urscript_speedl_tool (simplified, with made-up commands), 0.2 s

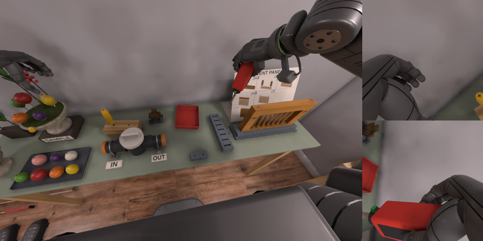R 208 207 365, 32 84 43, -80 0 60, 35, tips 14 15 104, 17 63 105, 3 62 105, -11 62 102, -24 61 92. L -424 217 321, -1 99 14, 8 14 -99, 63, tips 13 -2 104, 18 -77 105, 4 -77 105, -11 -77 102, -23 -76 91. Base. Head -10 52. Camera 1432, 0 79 61, 100 0 0

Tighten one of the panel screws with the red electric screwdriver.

right: speedl(in_tool([-0.155, -0.159, 0.084, 0.19, -0.02, 0.26]), a=5)
right: rq_move(189)
right: set_thumb([0.000, 0.000, 0.000])
right: set_index([0.000, 0.000, 0.000])
right: set_middle([0.000, 0.000, 0.000])
right: set_ring([0.000, 0.000, 0.000])
right: set_little([0.000, 0.000, 0.000])
left: speedl(in_tool([0.000, 0.000, 0.000, 0.00, 0.00, 0.00]), a=5)
left: rq_move(57)
left: set_thumb([0.000, 0.000, 0.000])
left: set_index([0.000, 0.000, 0.000])
left: set_middle([0.000, 0.000, 0.000])
left: set_ring([0.000, 0.000, 0.000])
left: set_little([0.000, 0.000, 0.000])
set_base([0.000, 0.000, 0.00])
set_head([0.00, 0.00])
